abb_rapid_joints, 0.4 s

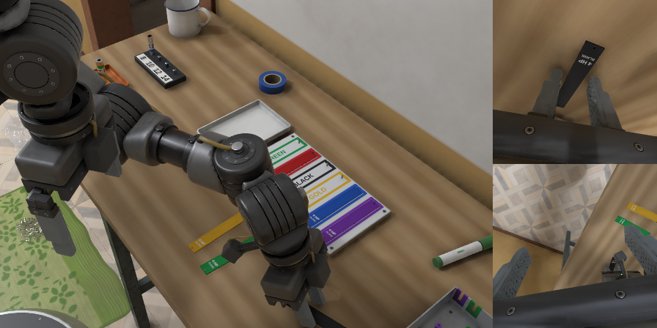R joints 138 -8 -130 103 -35 37 -158, 457 8 274, 0 0 -100, 0 100 0, 110. L joints 50 -5 -15 52 -36 -79 39, 722 86 21, 34 -7 -94, 20 98 0, 31. Torso joints 783. Camera 734 -327 746, -18 67 -72, 97 26 0
T_ROB_R: MoveAbsJ [137.6,-7.9,-129.6,102.9,-34.7,36.9,-157.6], vmax, fine, tool0;
T_ROB_R: g_MoveTo 110.0;
T_ROB_L: MoveAbsJ [49.5,-5.3,-14.8,51.7,-35.5,-78.5,39.4], vmax, fine, tool0;
T_ROB_L: g_MoveTo 31.0;
Set_torso [782.6];

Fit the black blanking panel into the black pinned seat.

T_ROB_R: MoveAbsJ [137.6,-7.9,-129.6,102.8,-34.7,36.9,-157.6], vmax, fine, tool0;
T_ROB_L: MoveAbsJ [49.9,-5.0,-13.2,50.6,-38.6,-77.2,36.1], vmax, fine, tool0;
